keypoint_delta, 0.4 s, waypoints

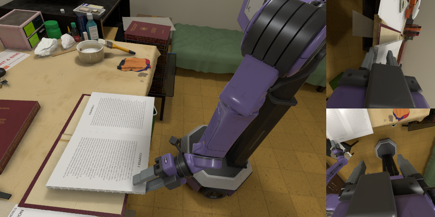R 51 101 686, 0 100 0, 8 0 100, 94. L -16 554 226, -83 53 -18, -55 -83 11, 39. Camera 595, 6 72 69, 100 -9 0

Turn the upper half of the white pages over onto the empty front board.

R501500501499499499499500499 L510482506520541498529522500
